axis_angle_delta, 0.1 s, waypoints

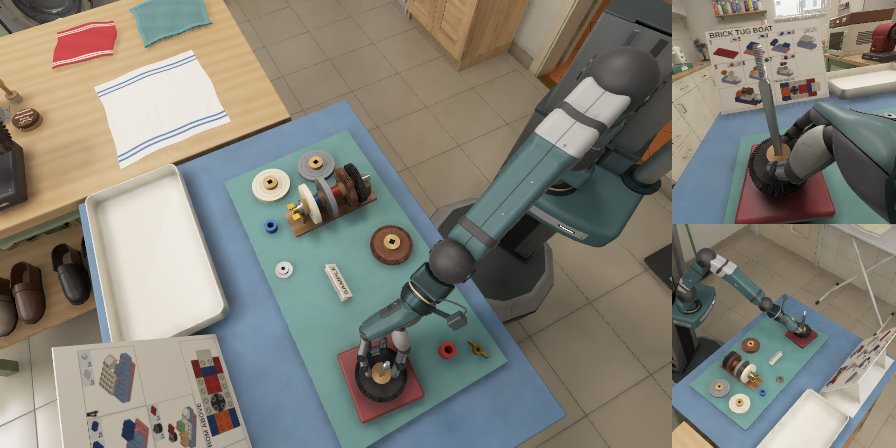R 737 -30 938, 56 47 -68, 65 -76 0, 18, tips 14 24 124, 15 69 125, 6 45 63. Base. Camera 820 -22 1647, -31 -34 -89, -67 74 -4

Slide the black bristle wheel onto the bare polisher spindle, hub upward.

position: 0.0 0.0 -0.5; rotation: 0.00 -0.02 -1.00 1.0; gripper: 0.3; thumb: 0.2 1.7 -0.4; index: 0.2 -1.5 -0.4; middle: 0.0 -0.1 0.1
base: 0.0 0.0 0.0
